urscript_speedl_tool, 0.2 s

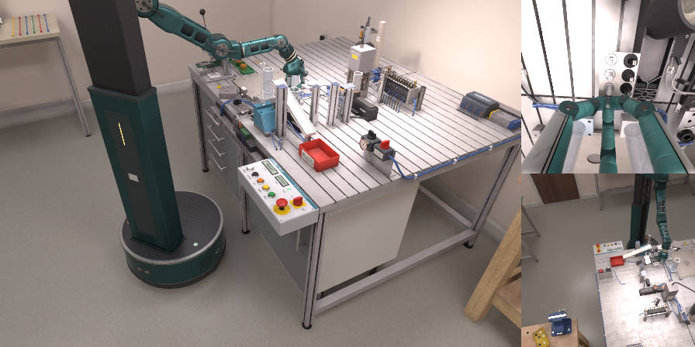R 146 803 1679, 0 100 0, -100 0 -1, 4, tips 0 -11 152, 9 5 152, -8 4 152. Base. Camera 887, 0 61 79, 100 1 0

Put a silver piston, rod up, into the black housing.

speedl(in_tool([0.000, 0.000, -0.017, 0.00, 0.00, 0.00]), a=5)
rq_move(255)
set_thumb([0.000, 0.007, -0.003])
set_index([-0.010, -0.005, -0.005])
set_middle([0.010, -0.008, -0.005])
set_base([0.000, 0.000, 0.00])
